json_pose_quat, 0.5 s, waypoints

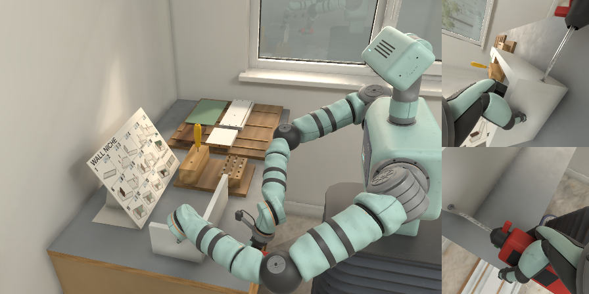R 403 212 41, 36 67 -64, -6 -67 -74, 20, tips 12 7 104, 18 43 100, 4 36 89. L 600 181 86, 39 -1 -92, 3 100 0, 11, tips 11 -24 104, 20 -48 105, 5 -48 106. Base. Camera 268 936 912, 22 -82 -52, -97 -25 -2
{"right": {"position": [0.403, 0.212, 0.041], "rotation": [0.391, -0.901, 0.100, -0.158], "gripper": 0.020, "thumb": [0.012, 0.007, 0.104], "index": [0.018, 0.043, 0.100], "middle": [0.004, 0.036, 0.089]}, "left": {"position": [0.600, 0.181, 0.086], "rotation": [0.201, 0.013, 0.980, -0.004], "gripper": 0.011, "thumb": [0.011, -0.024, 0.104], "index": [0.020, -0.048, 0.105], "middle": [0.005, -0.048, 0.106]}, "base": [0.000, 0.000, 0.000]}

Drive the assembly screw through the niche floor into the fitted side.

{"right": {"position": [0.378, 0.213, 0.055], "rotation": [0.415, -0.892, 0.101, -0.147], "gripper": 0.005, "thumb": [0.014, 0.012, 0.105], "index": [0.016, 0.027, 0.089], "middle": [0.003, 0.023, 0.076]}, "left": {"position": [0.598, 0.181, 0.084], "rotation": [0.199, 0.016, 0.980, -0.001], "gripper": 0.000, "thumb": [0.019, -0.065, 0.080], "index": [0.016, -0.028, 0.095], "middle": [0.003, -0.028, 0.092]}}
